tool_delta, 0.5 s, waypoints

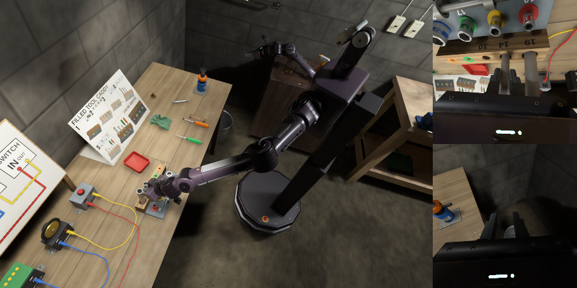R 327 879 1435, -65 56 51, 62 1 78, 30. L -180 996 479, -56 76 33, -52 -1 -86, 17. Base. Camera 1100, 10 79 60, 99 -13 0

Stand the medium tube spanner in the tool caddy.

R500501500500500500500 L502500501500500500515 B500500500
